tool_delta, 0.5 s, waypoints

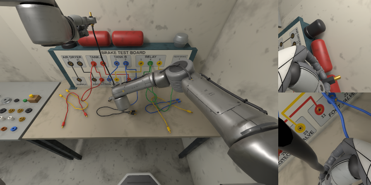R -205 613 510, -82 47 31, 54 48 70, 0, tips 19 47 123, 19 58 125, 7 47 73, -11 44 64. L -193 127 509, 55 8 83, 78 -40 -48, 0, tips 18 -39 122, 19 -62 123, 7 -48 68, -11 -47 60. Base. Head -1 47. Camera 704, 0 73 68, 100 0 0

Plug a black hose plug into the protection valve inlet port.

R500500500500500500500t501511495i502490495m500501495r500502496 L601562480501533528500t505470482i506527480m500500500r500501500
